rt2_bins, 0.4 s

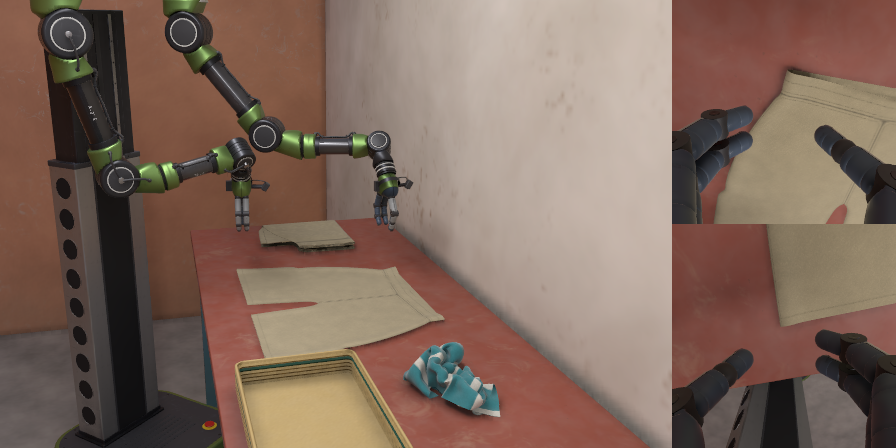R 270 205 959, 0 0 -100, 62 -79 0, 50, tips 0 -34 146, 12 33 147, -12 33 147. L 649 425 959, 0 0 -100, 76 -65 0, 49, tips 0 34 145, 12 -33 146, -12 -33 146. Base. Camera 1554 -1386 1539, -49 82 -28, 86 51 0

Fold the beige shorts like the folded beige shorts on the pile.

0 128 127 100 128 128 128 154 128 128 128 128 128 128 128 128 128 127 128 100 128 128 128 155 128 128 128 128 128 128 128 128 128 128 128 128
